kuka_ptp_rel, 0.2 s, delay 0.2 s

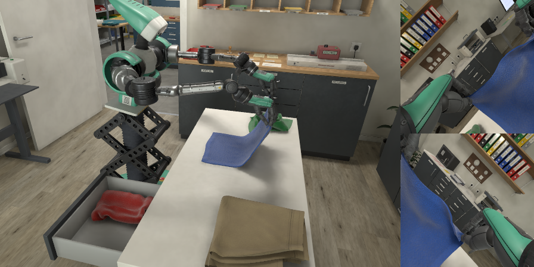R joints 102 51 -87 70 79 -38 7, 745 -303 1011, 36 0 -93, 90 27 35, 1, tips 15 38 125, 21 54 127, 3 54 126, -13 47 122, -28 49 109. L joints 100 9 -80 61 44 -57 44, 738 -37 1024, 36 0 -93, -90 26 -34, 0, tips 15 -47 124, 23 -56 127, 5 -46 124, -12 -47 122, -28 -49 110. Torso joints 206. Base. Camera 740 -1414 1520, -22 86 -47, 97 26 2

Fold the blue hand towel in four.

R: PTP_REL {A1 -0.19, A2 -0.74, A3 0.18, A4 -1.21, A5 0.10, A6 0.35, A7 -0.54}
R: GRIP(0.0)
L: PTP_REL {A1 0.04, A2 -0.70, A3 -0.02, A4 -1.46, A5 -0.11, A6 0.66, A7 -0.73}
